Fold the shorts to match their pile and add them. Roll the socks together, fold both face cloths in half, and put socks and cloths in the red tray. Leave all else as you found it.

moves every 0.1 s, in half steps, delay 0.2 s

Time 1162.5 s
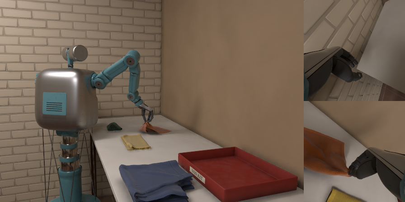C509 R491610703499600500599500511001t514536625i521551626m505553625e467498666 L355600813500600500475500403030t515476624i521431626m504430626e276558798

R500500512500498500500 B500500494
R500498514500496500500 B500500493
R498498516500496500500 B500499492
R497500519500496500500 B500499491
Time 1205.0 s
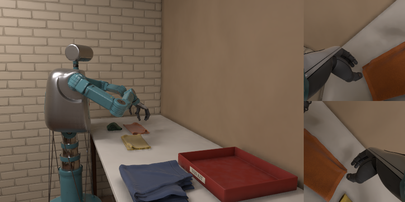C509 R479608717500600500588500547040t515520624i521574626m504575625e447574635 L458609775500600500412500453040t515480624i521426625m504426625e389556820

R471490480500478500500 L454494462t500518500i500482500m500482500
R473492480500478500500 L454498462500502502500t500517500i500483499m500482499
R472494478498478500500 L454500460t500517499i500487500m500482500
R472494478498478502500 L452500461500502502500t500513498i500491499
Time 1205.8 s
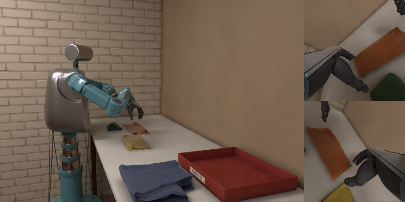C509 R468605708500600500570500571060t515510624i521584626m504584625e444571619 L438608760499600500411500455096t515512623i521396625m504394625e391559817

R475498480500478502500 L454514464e513522480
R477500479500478502500 L459516468
R479500479500476500500 L463522471
R479500481500476500500 L464532475
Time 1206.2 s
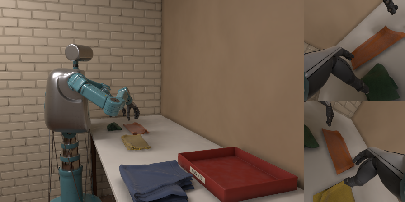C509 R463605704500600500558500582060t515510624i521584626m504584625e441568612 L429611752500600500411500455096t515513623i521395624m504394625e393564813

R481500481500476500500 L469546480
R483500482500478500500 L473552484
R490500489500486502500 L482534490500502500500
L493512497
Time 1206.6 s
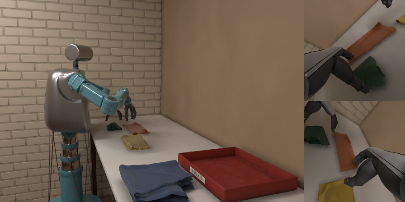C509 R459605699501600500542500591060t515510624i521584626m504584625e438565606 L422620747500600500411500455096t515513623i521395624m504394625e393571809

hold
hold
hold
hold
L500504500
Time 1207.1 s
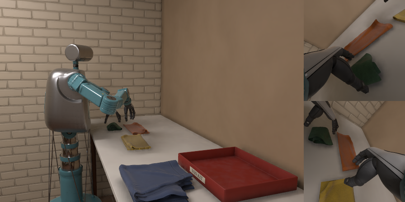C509 R458605699500600500540500591060t515510624i521584626m504584625e438565605 L421621747500600500410500456096t515513623i521395624m504394625e392572809

L500510500
L500514500
L500512502
L500512502
L500512500
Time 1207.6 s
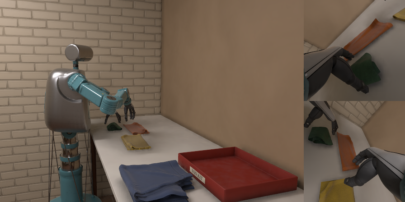C509 R458605699500600500540500591060t515510624i521584626m504584625e438565605 L421623747500600500410500456096t515513623i521395624m504394625e392573809

L500512500e502498500
L500510500
L500510500
L500512500
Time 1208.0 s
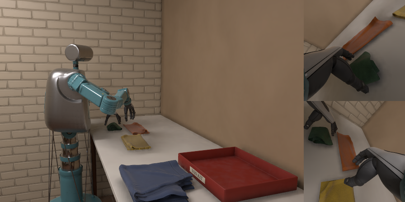C509 R458605699500600500540500591060t515510624i521584626m504584625e438565605 L421626747500600500410500456096t515513623i521395624m504394625e391573809

L500512500
L500512500500498500500
L500512500
L500512500
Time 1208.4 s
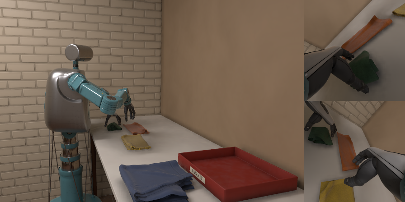C509 R458605699500600500540500591060t515510624i521584626m504584625e438565605 L421628747500600500410500456096t515513623i521395624m504394625e391574809

L500512500
L500512500
L500512500
L500512502
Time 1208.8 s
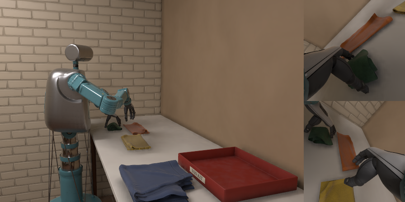C509 R458605699499600500540500591060t515510624i521584626m504584625e438565605 L421631747500600500411500455096t515513623i521395624m504394625e390575808

L500510502
L500506500
hold
hold
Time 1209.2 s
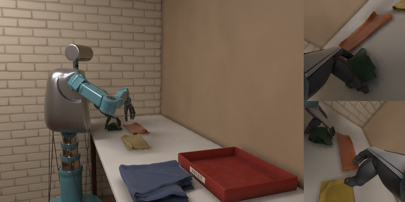C509 R458605699499600500540500591060t515510624i521584626m504584625e438565605 L421633748500600500411500455096t515513623i521395624m504394625e389576808

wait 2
Lt500489502i500505501m500506500
Lt500484502i500511501m500511500
Lt500484501i500512501m500512500
Lt500489500i500511500m500512500
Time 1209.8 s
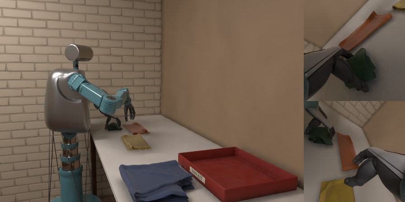C509 R458605699500600500541500591060t515510624i521584626m504584625e438565605 L421633747500600500411500455089t515504625i521400626m504400625e390576808

Lt500490500i500511500m500512500
Lt500494500i500510500m500511500
Lt500495500i500504500m500505500
Lt500501500i500499500m501500500
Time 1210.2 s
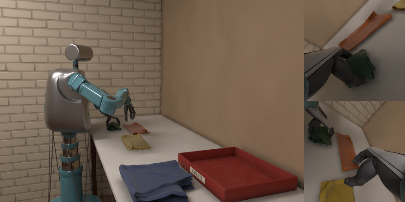C509 R458605699500600500541500591060t515510624i521584626m504584625e438565605 L421633747500600500411500455061t515491625i521415626m504415625e390576808

Lt500494500i500503500m500501500
Lt501488499i500507499m500504499
Lt501484498i500511499m500506499
Lt501486498i500509499m500507499
Lt500493499i500506500m500506500
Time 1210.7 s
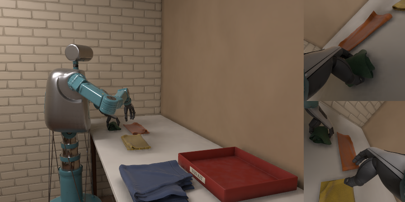C509 R458605699500600500540500591060t515510624i521584626m504584625e438565605 L421633747500600500411500455045t516480624i521422625m504419625e390576808

Lt500499500m500505500
hold
Lt499502500m500502500
Lt499501501
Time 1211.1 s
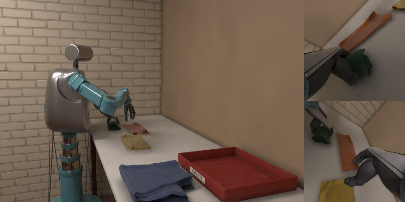C509 R458605699499600500541500591060t515510624i521584626m504584625e438565605 L421633747500600500411500455035t516476623i521427625m504426625e390576808

Lt500502501
Li500500501
hold
Lm500501501
hold
Li500501499m500502500
hold
hold
Lm500501500
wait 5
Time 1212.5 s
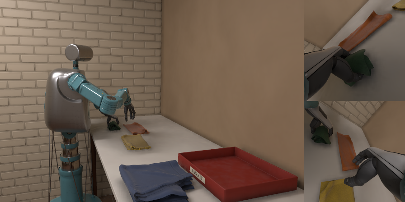C509 R458605699499600500541500591060t515510624i521584626m504584625e438565605 L421633747500600500411500455035t516478624i521427625m504428625e390576808

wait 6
Lt500495499i500503500m500502500
Lt500490498i500507499m500504499
Lt501484497i500510499m500505499
Lt501486497i500509498m500505499
Lt501489497i500507498m500504499
Lt500491498i500507498m500504499
Lt500493499i500506499
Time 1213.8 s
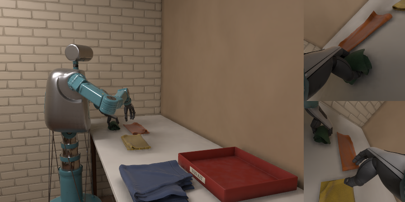C509 R458605699500600500541500591060t515510624i521584626m504584625e438565605 L421633747500600500411500455019t516467622i521434624m504433624e390576808

Lt500494499
Lt500495499m500502500
Lt500497500i500504500
Lt500499500i500503500m500501501
Lt499500500i500502500
Lt499500500
Li500501500
Lt500500501
hold
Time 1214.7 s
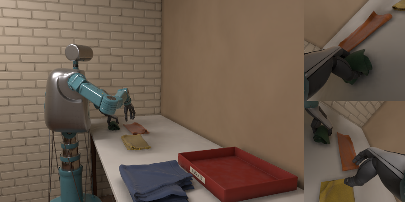C509 R458605699500600500541500591060t515510624i521584626m504584625e438565605 L421633747500600500411500455022t515471625i521434625m504435625e390576808

Lt500499500
hold
L500494500m500501500
L502482500
L502472502
L502470502
L502470502e511482504
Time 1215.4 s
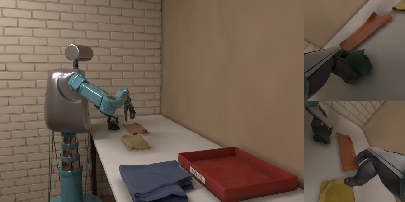C509 R458605699499600500541500591060t515510624i521584626m504584625e438565605 L422630747500600500411500455022t515472625i521434625m504435625e390575809

L506470501
L509472503
L510472502
L513472504
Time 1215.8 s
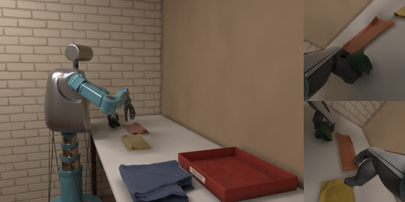C509 R458605699499600500541500591060t515510624i521584626m504584625e438565605 L422624748500600500411500455022t515472625i521434625m504435625e392572809

L515472504
L513478504
L507488503
hold
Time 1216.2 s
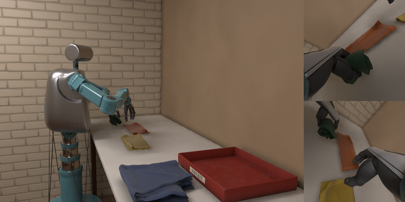C509 R458605699500600500541500591060t515510624i521584626m504584625e438565605 L425618748500600500411500455022t515472625i521434625m504435625e393569810

L500500500
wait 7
L515476518
L528450538500498500500e493456531
L536444549498496500500e486450539
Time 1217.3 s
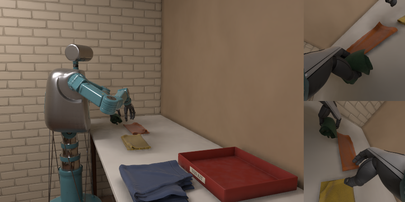C509 R458605699499600500541500591060t515510624i521584626m504584625e438565605 L426617749499600500411500455022t515472625i521434625m504435625e393567811

L536452551498494500500e481456537
L535458557500494500500
L533462560502494500500
L534468564500494498500
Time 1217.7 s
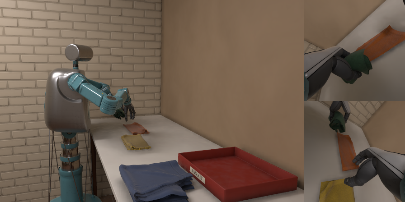C509 R458605699499600500541500591060t515510624i521584626m504584625e438565605 L433606759499600499412499452022t515472625i521434625m504435625e389558819

L534472568500494498500
L535476572500494500500
L530480568500494500500
L519490544
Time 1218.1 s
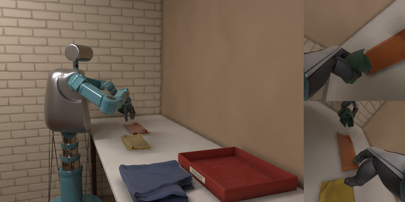C509 R458605699499600500540500591060t515510624i521584626m504584625e438565605 L440599774500600499414500449022t515472625i521434625m504435625e382552826

L507496517
hold
hold
hold
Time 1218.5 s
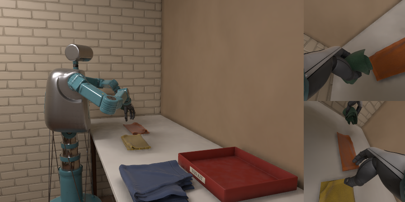C509 R458605699500600500541500591060t515510624i521584626m504584625e438565605 L444597781500600499415500447022t515472625i521434625m504435625e379551828

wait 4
B500499500
B500498499
B500496499
B500495499
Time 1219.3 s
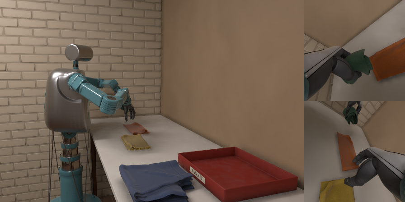C509 R458605699500600500541500591060t515510624i521584626m504584625e438565605 L444597781500600499415500447022t515472625i521434625m504435625e379551827

B500494499
B500492499
B500491499
B501491499
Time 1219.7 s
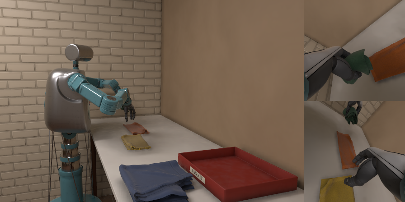C509 R459605696500600500541500591060t515510624i521584626m504584625e439565602 L445597778500600499415500447022t515472625i521434625m504435625e380551824

B501491498
B500490498
B500490499
B500490499
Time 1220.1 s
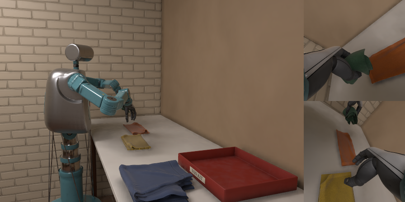C509 R461605691499600500541500591060t515510624i521584626m504584625e440565597 L447598773500600499415500448022t515472625i521434625m504435625e383551820

R500500500 B500491498
B500492498
B500492499
B500493499
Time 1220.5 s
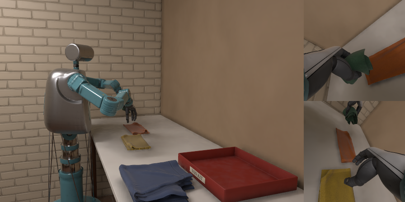C509 R462605687500600500542500591060t515510624i521584626m504584625e441565593 L449597769500600499415500448022t515472625i521434625m504435625e385551816

B501495499
B501496500
hold
hold
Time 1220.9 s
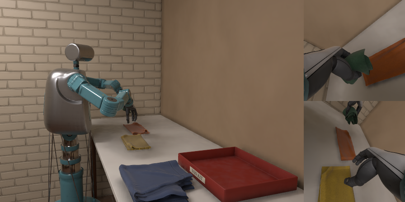C509 R463605684499600500542500591060t515510624i521584626m504584625e442565591 L450597766500600499414500448022t515472625i521434625m504435625e386551814

B500499499
B500498499
B500496499
B500495499
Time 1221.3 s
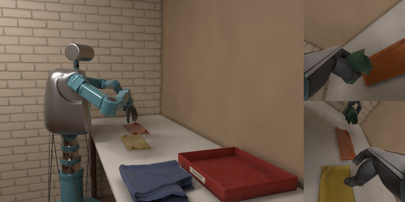C509 R463605683500600500542500591060t515510624i521584626m504584625e442565590 L450597766500600499414500448022t515472625i521434625m504435625e386551813

B500493499
B500492499
B500492499
B500491499
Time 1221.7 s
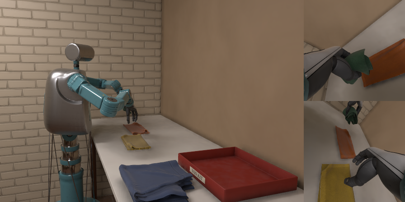C509 R464605680500600500542500591060t515510624i521584626m504584625e442565587 L452597762500600499414500449022t515472625i521434625m504435625e387551810

B500490499
B500490498
B500490498
B501490498
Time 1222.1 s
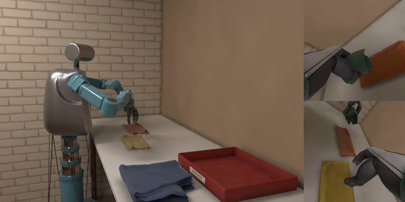C509 R465605676500600500543500590060t515510624i521584626m504584625e443565582 L453597758500600499414500449022t515472625i521434625m504435625e389551806

B501491499
B500492499
B500493499
B500493499
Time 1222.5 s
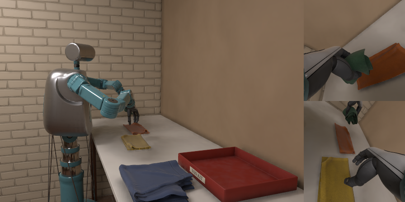C509 R467605671499600500543500590060t515510624i521584626m504584625e444565578 L455597753500600499414500449022t515472625i521434625m504435625e391551802

B500494499
B500496499
B500498499
hold
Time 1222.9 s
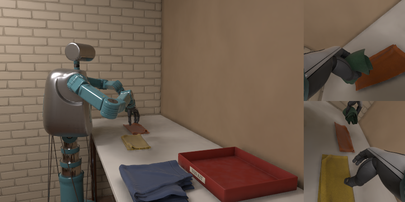C509 R468605668499600500543500590060t515510624i521584626m504584625e445565575 L456597751500600499414500450022t515472625i521434625m504435625e392551800

B500499500
B500498500
B500496500
B500495499
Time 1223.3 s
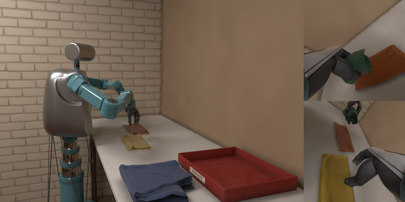C509 R468605668500600500544500590060t515510624i521584626m504584625e445565575 L456597750500600499414500450022t515472625i521434625m504435625e393551799

B500494499
B500492499
B501491499
B501491498
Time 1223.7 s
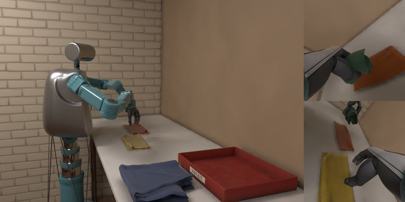C509 R468605665500600500544500590060t515510624i521584626m504584625e445565572 L457597748500600499413500450022t515472625i521434625m504435625e394551796

B500491498
B500490499
B500490499
B500490498
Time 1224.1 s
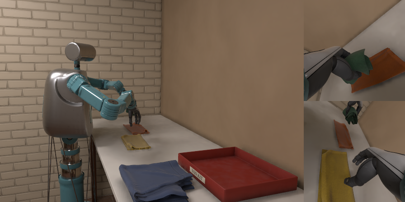C509 R470605661500600500544500590060t515510624i521584626m504584625e446565568 L459597743500600499413500450022t515472625i521434625m504435625e396551792

B500491498
B500492499
B500492499
B501493499
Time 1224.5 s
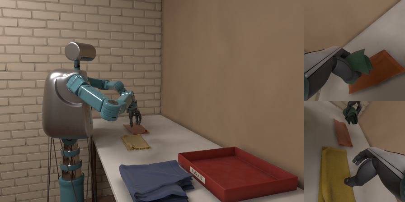C509 R471605656500600500545500590060t515510624i521584626m504584625e447565563 L461597738500600499413500451022t515472625i521434625m504435625e398551788

B501495499
B500496499
hold
B500499500
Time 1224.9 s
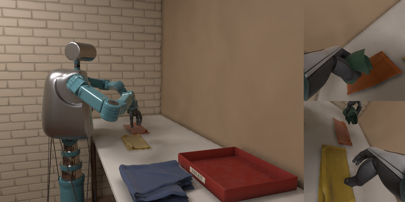C509 R472605653499600500545500589060t515510624i521584626m504584625e447565560 L462597736500600499413500451022t515472625i521434625m504435625e399551786

B500499500
B500498500
B500496500
B500495499
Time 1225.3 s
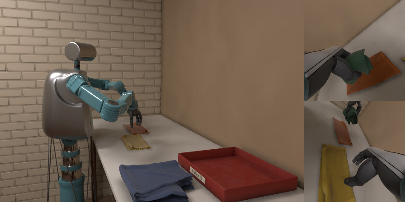C509 R472605652500600500545500589060t515510624i521584626m504584625e448565560 L462597735500600499413500451022t515472625i521434625m504435625e399551785

B500494499
B500492499
B500491499
B500491498
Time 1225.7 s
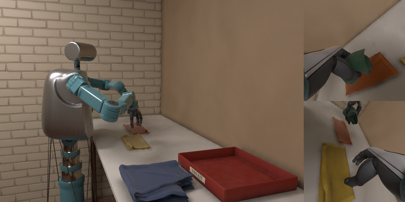C509 R473605650500600500545500589060t515510624i521584626m504584625e448565557 L463597733500600499413500451022t515472625i521434625m504435625e400551782

B501491498
B501490498
B500490499
B500490499
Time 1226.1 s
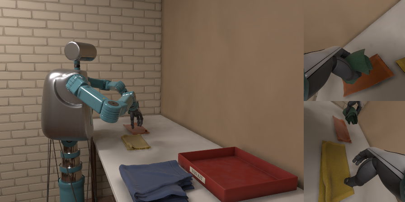C509 R474605644499600500546500589060t515510624i521584626m504584625e449565552 L465597727500600499412500452022t515472625i521434625m504435625e402551778

B500491498
B500492498
B500492499
B500493499
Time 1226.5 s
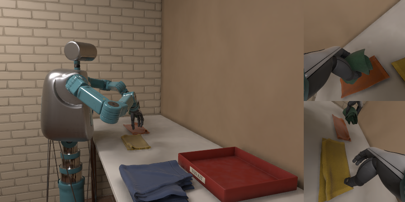C509 R475605640499600500546500589060t515510624i521584626m504584625e449565548 L466597723500600499412500452022t515472625i521434625m504435625e404551774

B500495499
B500496499
hold
hold
